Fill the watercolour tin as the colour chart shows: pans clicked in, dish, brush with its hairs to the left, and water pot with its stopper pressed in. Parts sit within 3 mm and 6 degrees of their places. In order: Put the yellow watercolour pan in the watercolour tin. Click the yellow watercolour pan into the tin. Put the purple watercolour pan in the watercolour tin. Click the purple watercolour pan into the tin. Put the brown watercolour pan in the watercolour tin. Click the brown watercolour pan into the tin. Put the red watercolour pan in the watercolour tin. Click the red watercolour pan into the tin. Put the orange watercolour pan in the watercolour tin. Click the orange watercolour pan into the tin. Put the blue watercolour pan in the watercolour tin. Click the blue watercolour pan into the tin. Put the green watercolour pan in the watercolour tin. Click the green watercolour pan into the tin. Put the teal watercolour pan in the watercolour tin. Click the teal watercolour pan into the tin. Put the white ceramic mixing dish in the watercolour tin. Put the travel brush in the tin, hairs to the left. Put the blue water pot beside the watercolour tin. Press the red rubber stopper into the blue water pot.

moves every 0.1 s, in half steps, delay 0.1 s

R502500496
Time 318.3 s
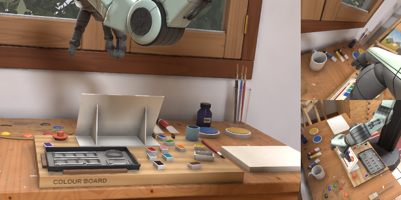C512 R463532560495600502578503563115t519487648i527625649m505626650r484626645e507506481

B495500499
B485500498
B472500498
B461500499
B454500501
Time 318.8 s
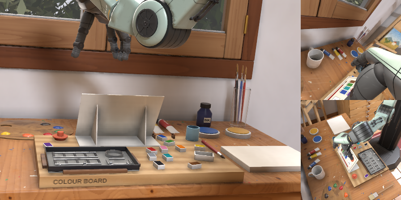C512 R470532552496600501578502562115t519487648i527625649m505626650r484626645e514506473

B451500501
B448500503
B454500501
B463500501
B473500502
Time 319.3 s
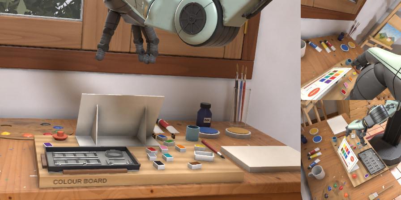C512 R486531532495600502578502562115t519487648i527625649m505626650r484626645e526504456

B486500502
hold
hold
hold
R494502494
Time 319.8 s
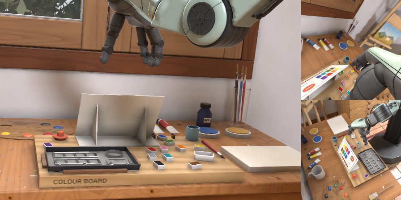C512 R488532529495600501578503563115t519487648i527625649m505626650r484626645e530504451

hold
hold
hold
hold
hold
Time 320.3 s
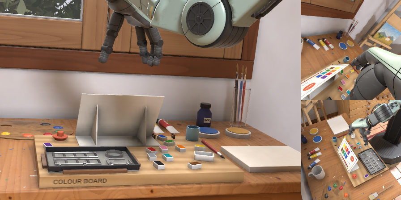C512 R488531528495600502578502563115t519487648i527625649m505626650r484626645e530504451

hold
Rm500498500
Ri497500500m500477498r500488501
Ri495500500m501448482r500451492
Ri493500499m502435455r501430465
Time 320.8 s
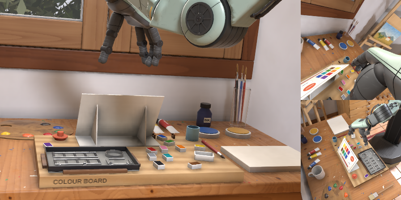C512 R488531529496600502578502563112t519487648i526625649m505611649r484618646e530504451

Rm502453450r503440438
Rm502480464r502472445
hold
Rm500498492r501500491
Ri500501500m500499494
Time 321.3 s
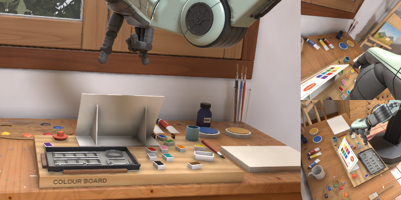C512 R488532529496600502578502563081t520487647i520621650m508553595r487549582e530504451

R515504505498494497500t500503501i500497500
R538510515494486494500t500507501i500494500r500500499
R562514524489474488500t500510501i500491500
R580518535485462481500t500511500i500490500
R585520536483456478500t500510500i500490500
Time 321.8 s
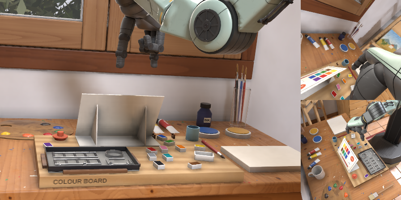C512 R498534533503600495567502574067t520496649i520612650m508552590r487549580e535506452

R582520534485452474500t500510500i500489500
R579520533488452470500t500511500i500489500
R580520530489452469500t500511500i500489500
R579520529493454472500t500511500i500489500
R575520526497460474500t500510500i500489500
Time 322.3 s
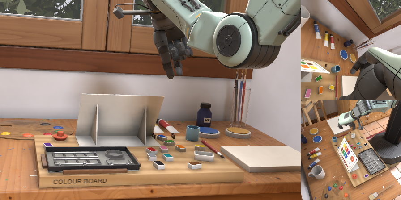C512 R523539543533594489528501596042t520512649i520595650m508552590r487549580e546512454

R564516523500470479500t500510500i500489500
R551514517501480486500t500510500i500495500
R531508510500488493500t500510500i500495500
R511504503t500502499i500495499
R501502497t501512497i502482496m500500497r500500497
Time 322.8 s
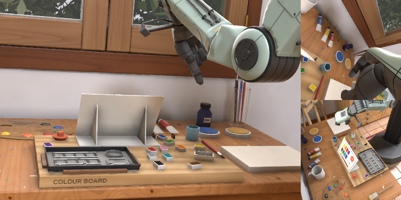C512 R538542549548588497506500600022t520527649i520584650m508552589r487549580e555517451

Rt500501500i500499500m500501500r499500500
Rt499502501r500500501
Rt500502500i500501500m500500501r500500501
Rt499500501i499503501m500500501r500500501
R498502497
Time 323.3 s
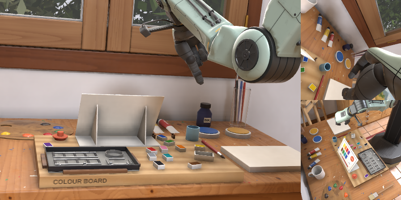C512 R538542549548588497507500600014t520532648i521578649m508553589r487549579e555518450

Rt500498501i499504501
hold
R500500496
hold
R499502498
R499510498e498508504
R499526498e499524503
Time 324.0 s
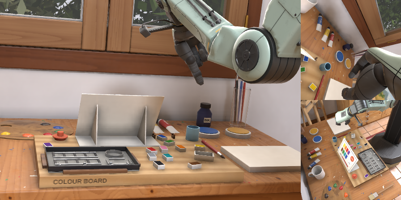C512 R538542548548588497507500600017t520531649i520581650m508553590r486548580e555518450

R499540498e498536501
R499550498e500540500
R499550498e500540500
R499544498e498540501
R499542498e498540501
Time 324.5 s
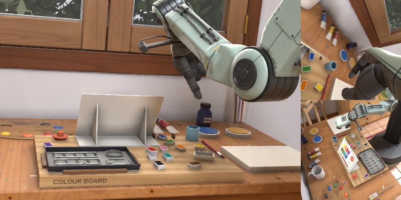C512 R537553548548588497507500600017t520531649i520581650m508553590r486548580e556527450

R501540497e498540501
R501540497e498538501
R499536498e498536504
R498526497e496536505
hold
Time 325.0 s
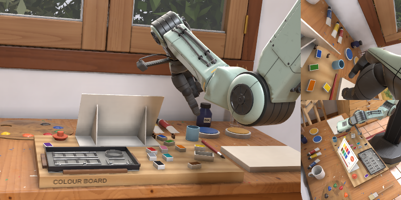C512 R538564548548588497507500600017t520531649i520581650m508553590r486548580e556539450

R499502498
hold
hold
hold
R501530497
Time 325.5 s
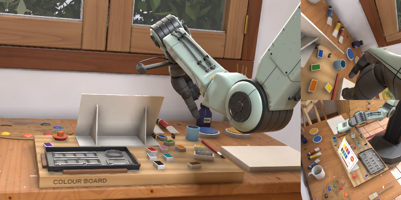C512 R537566548548588497507500600017t520531649i520581650m508553590r486548580e555541450

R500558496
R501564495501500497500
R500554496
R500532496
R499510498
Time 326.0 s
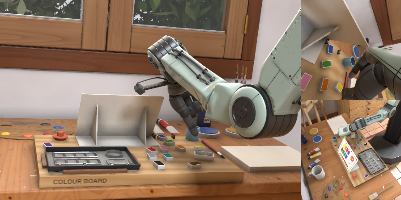C512 R538579548549587496507500600017t520531649i520581650m508553590r486548580e557543448

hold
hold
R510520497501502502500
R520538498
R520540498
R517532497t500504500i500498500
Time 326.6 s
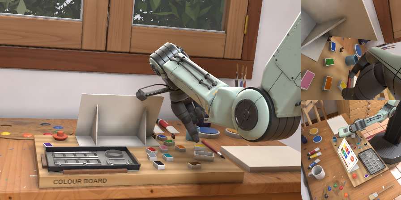C512 R540583548548588496508500600017t520531649i520581650m508553590r486548580e558544446

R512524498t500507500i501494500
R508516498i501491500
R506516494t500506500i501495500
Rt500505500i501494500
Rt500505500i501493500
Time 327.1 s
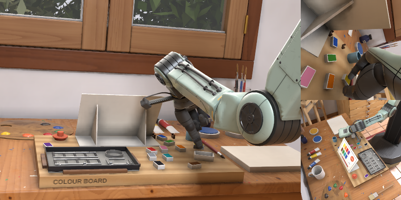C512 R542587548548588498507498600007t520538649i521577651m508553590r486548580e560545445

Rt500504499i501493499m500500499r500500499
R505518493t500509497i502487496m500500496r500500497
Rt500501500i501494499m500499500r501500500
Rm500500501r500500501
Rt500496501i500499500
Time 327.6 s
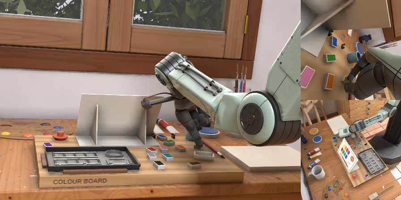C512 R543587548548588498507498600000t520546647i521571650m508553587r486549578e560545445

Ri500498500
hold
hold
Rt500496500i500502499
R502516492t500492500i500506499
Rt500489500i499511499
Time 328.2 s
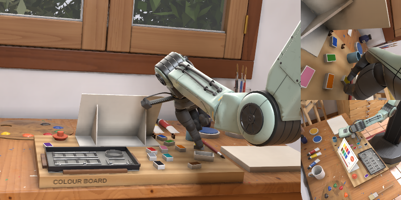C512 R543587548548588498508498600003t520541648i521573650m508553590r486549580e560545445

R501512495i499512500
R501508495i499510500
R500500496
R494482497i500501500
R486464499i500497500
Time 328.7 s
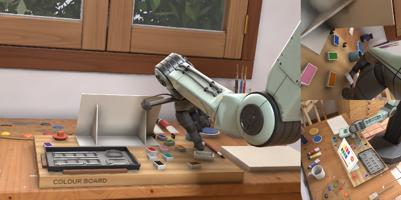C512 R543588547548588497508500600019t520531648i520586649m508553590r486549580e560546445

R475460501i500496501
R470466501
R481480499i500497500
hold
Ri500499500
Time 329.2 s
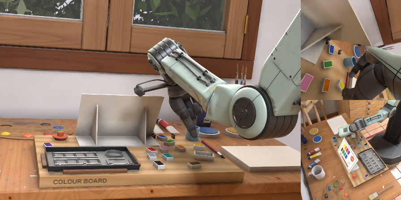C512 R538579548548588497508500600018t520531648i520582650m508553589r486549580e557543447

hold
R500504500500502500500
R506520503500508500500
R517534506500512500500
R519538505500510500500
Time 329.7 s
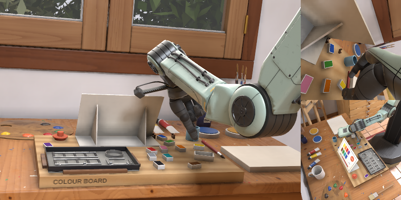C512 R539582548548588494512500599018t520531648i520582650m508553589r486549580e557543448

R517534502i500498500
R512524498t500504500i500494500
R507514496t500508500i501491500
R502508496502500499500t500510500i501494500
R501506497t500509500i501494500
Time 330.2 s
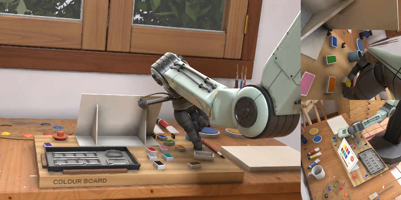C512 R543589549548588493515500599007t520537648i521575650m508553589r486549580e558543448

Rt500503500i501495500
Rt500501499i500495498
Rt501506497i502490496m500500497r500500497
Rt501513496i502485495m500500496r500500496
R498498497t502513496i502487496
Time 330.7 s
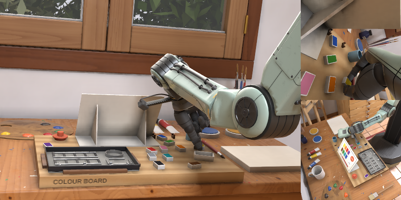C512 R543589549548587493515499599005t519538648i521572650m508553588r486549578e558543448

R492480493500496500500t502513496i502487496m500500496r500500497
R483454491500490500500t502511497i502490497m500500496r500500497
R469428483500478500500t501506498i501494498m500500496r500500497
R456410475500466500500i501495499m500500496r500501497
R445404469500458500500m500500496r500501497
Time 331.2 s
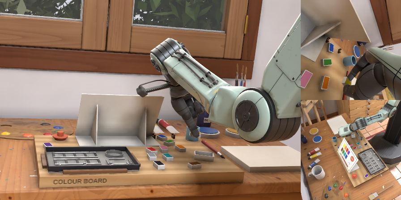C512 R538577547548588500502499600005t520538648i522572650m508553582r486549573e558544446

R439404466499452498500t501508498i501493498r500501497
R429416460499448498500t501509498i501490497m500500497r500501497
R419434454497444499500t501510497i501489496m500501497r500501497
R409458450498442501500t501512497i502488496r500501498
R404476449500442500500t501513496i502487495r500501499
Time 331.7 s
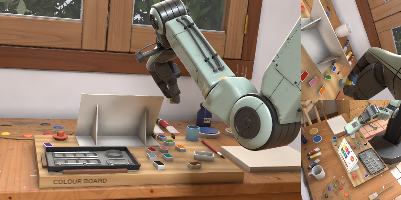C512 R518554537543587523454500589005t520539648i521572650m508554577r486551568e556546441

R403492447500442500500i502487496r500501499
R401500448498442501500
R404504449498442501500
R405508451499442503500
R404520449499440503500
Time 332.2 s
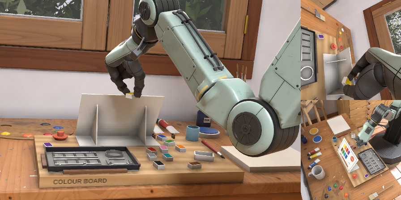C512 R490552524525587542414500551005t520539648i521572650m508554576r486552567e554547436

R405536451498440501500
R412558456498442501500
R420576461499446503500
R432586465499450503500
R441588469499456503500
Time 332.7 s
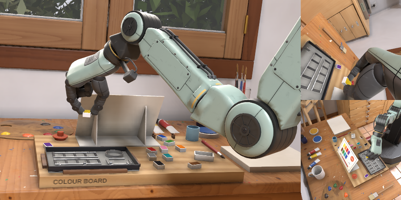C512 R463568511498587549400501495005t520539648i521572650m508554576r486552567e553547434

R451580475499464503500
R459566480499472503500
R470550485498482501500
R480536489498490501500
R489520493
